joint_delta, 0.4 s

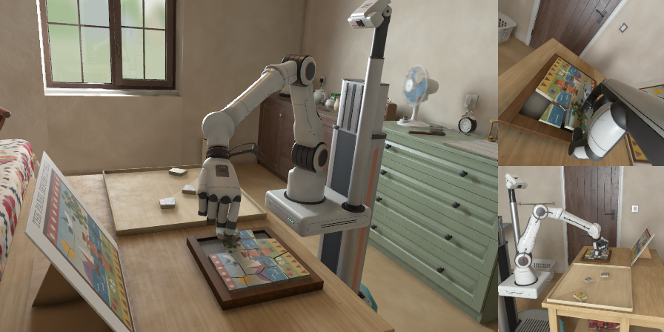R joints -25 18 100 30 50 -93, 563 362 47, 6 2 -100, 23 97 3, 26, tips 24 33 155, 24 97 157, 9 64 89, -14 61 80, -31 59 73. Torso joints 324. Base. Camera 939 1238 529, -43 -86 -30, -90 43 7

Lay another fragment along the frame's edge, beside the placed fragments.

R499507504512490492485t501512496i502487495m500500500r500500500l501500500 B500500500
